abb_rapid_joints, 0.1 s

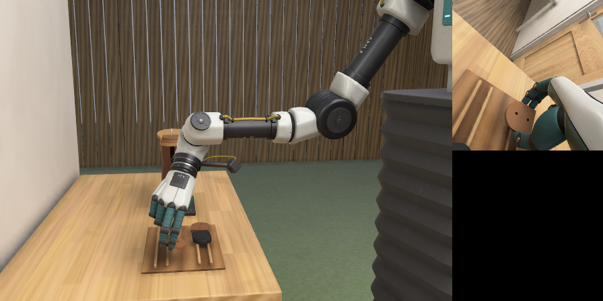R joints 25 12 66 48 -67 -83, 554 -241 55, 27 -5 -96, 39 92 7, 45, tips 15 16 124, 24 76 125, 7 76 125, -10 40 61, -21 40 55. Torso joints 448. Base. Camera 731 650 420, -31 -93 -20, -95 32 0
MoveAbsJ [24.9,12.1,66.3,47.5,-67.4,-83.5], vmax, fine, tool0;
g_MoveTo 44.6;
Set_thumb [15.2,16.3,124.2];
Set_index [24.1,75.8,125.1];
Set_middle [6.7,76.1,124.9];
Set_ring [-9.8,40.0,60.8];
Set_little [-20.8,39.5,55.0];
Set_torso [448.0];
Set_base [0.0,0.0,0.0];

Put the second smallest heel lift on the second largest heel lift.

MoveAbsJ [15.4,17.1,83.2,51.0,-59.0,-81.7], vmax, fine, tool0;
g_MoveTo 29.7;
Set_thumb [16.1,29.8,122.2];
Set_index [23.5,68.8,124.2];
Set_middle [6.4,68.0,123.1];
Set_ring [-9.9,40.0,58.6];
Set_little [-20.6,39.5,53.5];
